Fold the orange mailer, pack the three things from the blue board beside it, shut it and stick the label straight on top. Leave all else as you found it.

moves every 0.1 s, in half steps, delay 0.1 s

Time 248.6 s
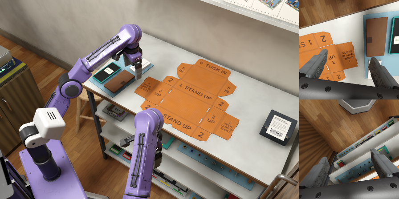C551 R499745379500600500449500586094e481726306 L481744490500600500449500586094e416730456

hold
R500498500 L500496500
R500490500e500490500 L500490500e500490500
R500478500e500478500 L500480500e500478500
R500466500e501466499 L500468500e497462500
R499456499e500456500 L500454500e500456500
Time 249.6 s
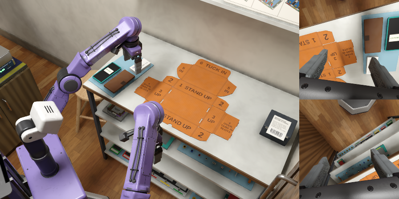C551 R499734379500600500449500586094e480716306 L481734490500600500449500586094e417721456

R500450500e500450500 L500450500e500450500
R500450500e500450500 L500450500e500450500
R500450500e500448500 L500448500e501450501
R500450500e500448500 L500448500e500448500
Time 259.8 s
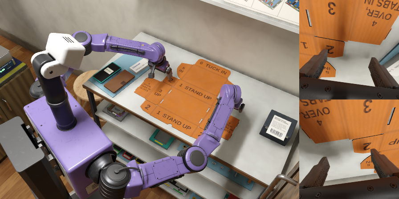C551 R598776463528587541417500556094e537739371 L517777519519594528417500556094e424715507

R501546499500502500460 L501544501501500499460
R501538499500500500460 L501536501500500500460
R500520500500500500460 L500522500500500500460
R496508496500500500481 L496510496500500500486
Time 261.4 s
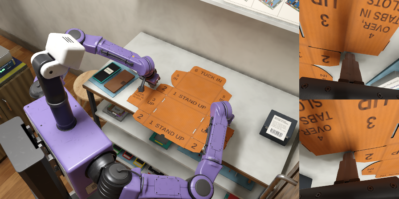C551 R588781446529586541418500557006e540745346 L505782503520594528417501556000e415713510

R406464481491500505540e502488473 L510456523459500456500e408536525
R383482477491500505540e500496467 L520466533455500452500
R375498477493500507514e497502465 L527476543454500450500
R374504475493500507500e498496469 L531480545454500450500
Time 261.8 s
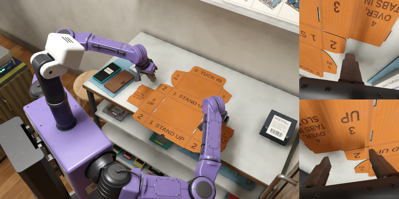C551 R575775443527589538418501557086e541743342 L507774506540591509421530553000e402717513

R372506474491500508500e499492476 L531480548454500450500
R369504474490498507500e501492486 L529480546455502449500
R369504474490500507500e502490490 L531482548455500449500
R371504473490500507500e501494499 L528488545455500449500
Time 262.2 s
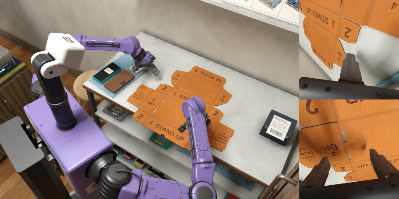C551 R553775439524591534418500557090e541741338 L512770514565574485435565540000e393725514

R372504474491500508500e503492506 L524502538454500450500
R372506474491500508500e504494513 L517516528456500453500
R379518476491500508500e504496519 L509518516470498468500
R395528480491500505500e502504526 L504510507485498481500
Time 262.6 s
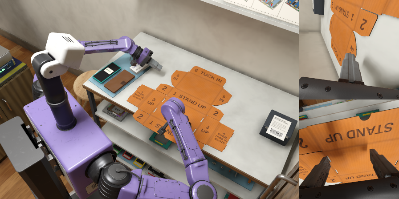C551 R531776434521593529418500557090e541740338 L516770521583546469458589520000e391737514

R430526486 L500502500
R465516492
hold
hold
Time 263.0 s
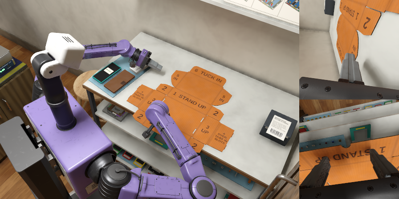C551 R517780431519595526418501557090e541741341 L517771522587537467466593514000e390741513

hold
R503510497500498503500 L504500499
R504522496498498504500 L509500497
R507528496 L509500497500502500500
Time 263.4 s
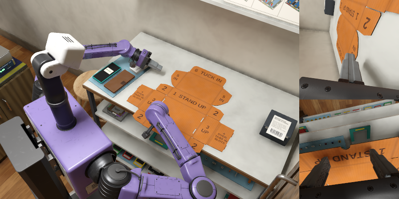C551 R517781431518595526417500556090e541741341 L517771522587537467466593513000e390741513

R503524497 L506500497
R501520499
R500520500
R500518500
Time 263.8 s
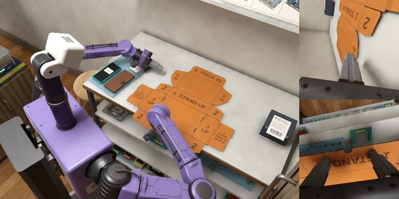C551 R518784430517595525417500556090e541743340 L518771521587537466466593514000e391741513

hold
hold
hold
hold
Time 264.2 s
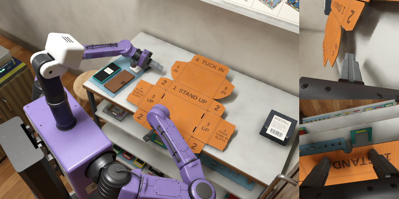C551 R518785431517595525417500556090e541743340 L518771521587537466466593514000e391741513

L520518492500498500500
L539534486500496500500
L559544478
L565540476500496500500
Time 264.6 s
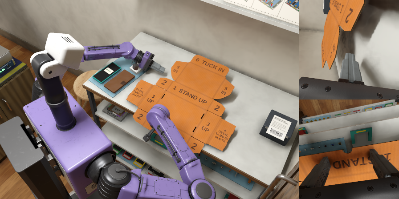C551 R518785431517595525417500556090e541743340 L522775520587537467466593513000e394742513

L567530476500496500500
L570522476500494500500
L573514476
R500502500503500500500 L572506477501496501500
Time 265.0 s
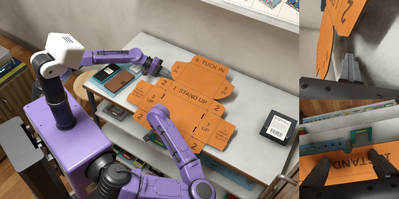C551 R518785431517595525417500556090e541743340 L533780516588537469466593512000e404745511

R500482503517498492500e495508477 L552502485501496501500
R503460509533494483500e492508461
R509452527545492475500e490516457 L506500500500498500500
R514458544549490471500
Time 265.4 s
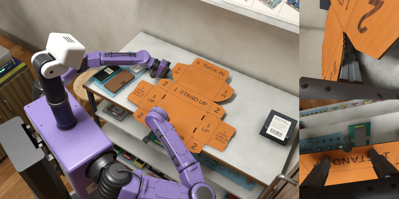C551 R518783431521592533417499555090e540744337 L542781514588537471465593512000e413745509

R519472562549490471500
R524480570549490471500 L500500500
R526490572552490471500
R524500567552492471500
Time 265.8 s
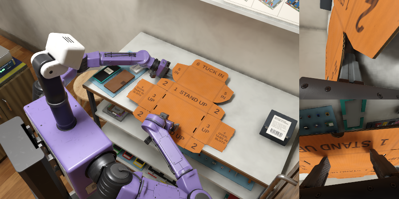C551 R521777442534571562413498549090e538748333 L542781514588537471465593512000e413745509

R521518552546492473500
R516534535536494477500
R508542517522494485500e479534481
R503542506 Le501506499
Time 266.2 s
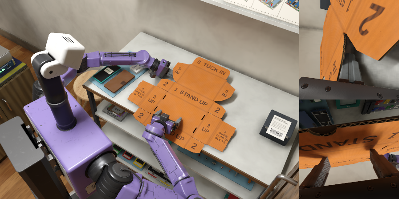C551 R525780451540547579411499545090e536754330 L542781513588537471465593512000e413745509

R499532501
R500528500
hold
hold
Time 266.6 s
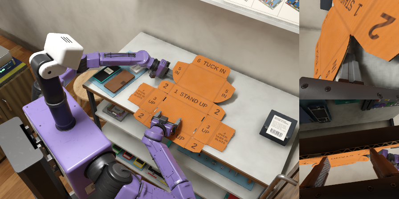C551 R524781451540542582410501544090e534757328 L541780513588537471465593512000e413746509

L503484497500508500500
L506466492500518500500
L508452488499526501500
L503448483499528501500
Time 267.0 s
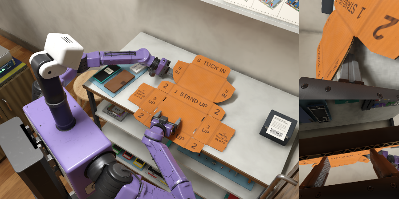C551 R524781451540541582410501544090e534757328 L541777512586537466466593515000e414745509

L490442466499534501500
L474438445500540500500
L462444429500544500500e494484505
L453458420500546500500e494490505
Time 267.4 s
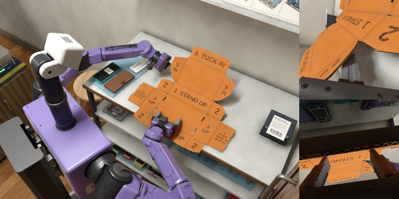C551 R524781451540541582410501544090e534757328 L538767506578537449470593521000e416742509

L452484413499548501500e497502500
L454506412501546504500e500506497
L462518409511534512500
L474526413523518522500
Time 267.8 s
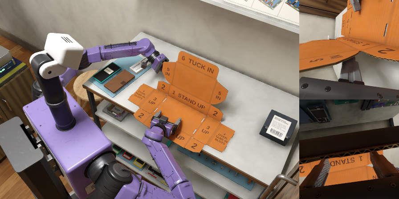C551 R524781451540542582410500544090e534757328 L530763492561537431476593529000e415741509

L490530422533506527500
L500542435536502530500
L503546448536502530500
L504542461536500530500
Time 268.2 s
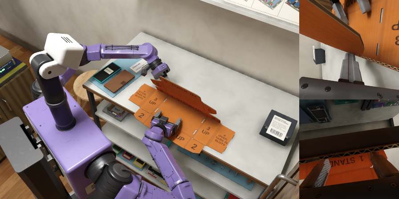C551 R525781451540542582410500544090e534757328 L528767480552556435466583544000e416735510

L506536465539500530500e546456485
L505534468539500530500e549458482
L504538472536498530500e548462478
L499542476531494528500
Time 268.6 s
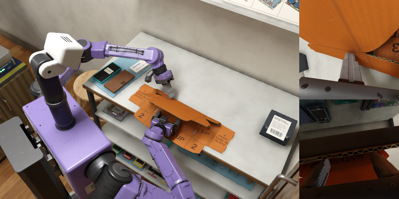C551 R524781451540542582410500544090e534757328 L528773474539579452452562562000e423727508

L499548479527492524500
R507524499 L498552480522492521500
L502548482
L502544485505498509500
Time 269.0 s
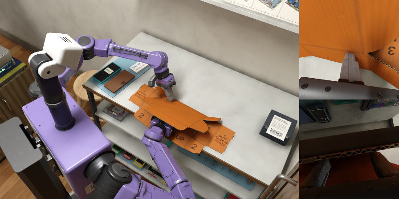C551 R524781451540542582410500544090e534757328 L527776472531590468442544568000e428720505

hold
hold
R509524497
R507524499
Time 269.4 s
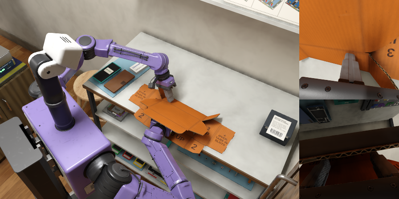C551 R524781451540542582410500544090e534757328 L527777472529591469441542569000e430719505

L507530490
hold
hold
hold
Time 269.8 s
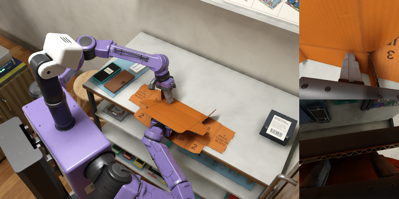C551 R524781451540542582410500544090e534757328 L526778471528591469441542569000e430719504

hold
hold
hold
hold
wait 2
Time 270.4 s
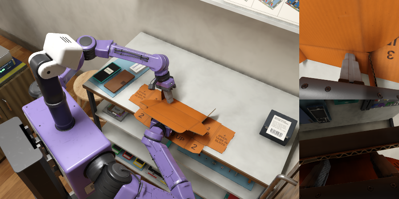C551 R524781451540542582410500544090e534757328 L526778471528591469441542569000e430719504

hold
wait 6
L511506498490502493500
L514494501482506487500
L515482505472508479500
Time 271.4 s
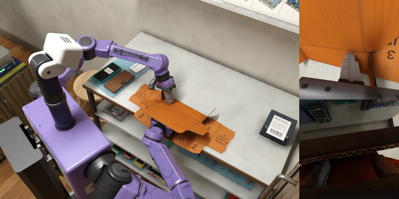C551 R524781451540542582410500544090e534757328 L526778471529590467442544568000e430719505

L515478510467508476500
R506524500 L509476519464504473500
L504474531463502472500e451554521
L501476540464500470500
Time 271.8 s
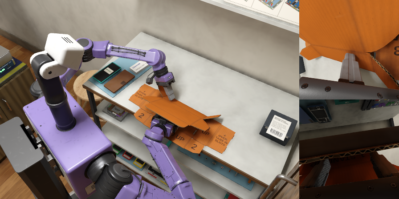C551 R525781451540542582410500544090e534757328 L528773473539577450452564561000e425725508

L500476544464500470500
L500470544464500473500
R504520499493500504504 L501462545466500475500
R506496495484498504500 L507466551467500476500
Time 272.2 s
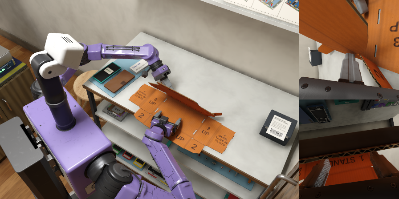C551 R525781451540542582410500544090e534757328 L528769479550560437464580547000e417734510

R507470490472494502500 L512478557471498478500
R509456486459488497500 L519490562479492484500
R505454482452482495500 L516490564488484490500
R504466475448480494500 L483488573500482500500e473498509
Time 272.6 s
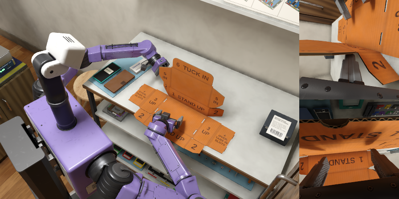C551 R526777450536555575408507539094e536752330 L530764490558540429475592531000e415739510

R502472473447478492500 L445486581510486510500e446482518
R505478473449474490500 L413486589515490516500e426470523
R502482473452470487500 L401486581518492519500e419464521
R505490470457466486500 L397494539519492523500
